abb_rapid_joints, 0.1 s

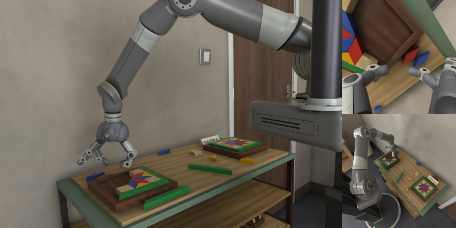R joints -66 57 -25 83 13 44 -31, 516 484 872, 15 3 -99, 58 80 11, 44, tips 0 -35 158, 30 120 161, 0 32 160, -30 125 157. Torso joints 829. Base. Camera -400 635 1182, 91 -39 -14, -40 -92 -5
MoveAbsJ [-65.5,57.1,-24.8,83.4,12.8,43.8,-31.1], vmax, fine, tool0;
g_MoveTo 43.6;
Set_thumb [0.0,-34.8,157.6];
Set_index [30.3,119.7,161.4];
Set_middle [0.0,32.2,160.2];
Set_ring [-30.3,124.7,156.7];
Set_torso [828.6];
Set_base [0.0,0.0,0.0];

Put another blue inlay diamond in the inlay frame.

MoveAbsJ [-59.7,55.4,-17.2,83.9,9.1,39.0,-47.1], vmax, fine, tool0;
g_MoveTo 43.7;
Set_index [30.3,123.8,157.5];
Set_middle [0.0,31.8,160.1];
Set_ring [-30.3,124.3,157.5];
